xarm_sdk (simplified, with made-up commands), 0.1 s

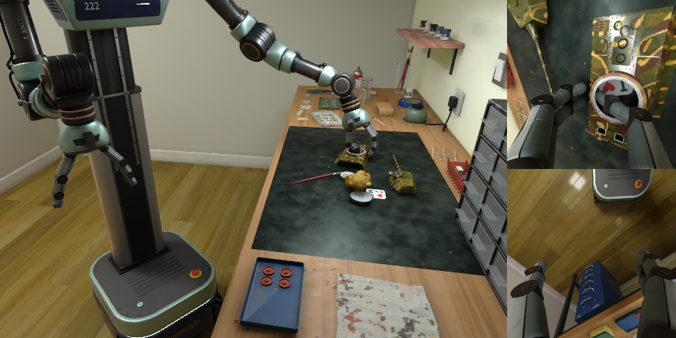R 433 -237 144, 0 0 -100, 0 100 0, 126, tips 0 -75 146, 12 74 147, -12 74 147. L 552 579 22, 42 10 -90, -83 -36 -42, 12, tips 0 14 145, 12 -15 147, -12 -15 147. Camera 1142 -403 510, -69 57 -45, 65 76 -2
right.set_servo_cartesian([432.6, -237.2, 144.4, -179.9, -0.1, 180.0])
right.set_gripper_position(850)
right.move_thumb(0.0, -74.9, 145.6)
right.move_index(11.5, 73.6, 146.7)
right.move_middle(-11.5, 73.6, 146.7)
left.set_servo_cartesian([551.7, 578.7, 22.3, -154.9, -3.9, -68.1])
left.set_gripper_position(83)
left.move_thumb(0.0, 14.2, 144.7)
left.move_index(11.5, -15.2, 146.6)
left.move_middle(-11.5, -15.2, 146.6)

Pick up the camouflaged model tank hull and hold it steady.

right.set_servo_cartesian([432.7, -236.8, 144.5, -179.9, -0.1, 180.0])
left.set_servo_cartesian([552.1, 579.1, 19.3, -154.9, -3.9, -68.2])
left.set_gripper_position(36)
left.move_thumb(0.0, 11.2, 145.7)
left.move_index(11.5, -10.2, 146.6)
left.move_middle(-11.5, -10.2, 146.6)
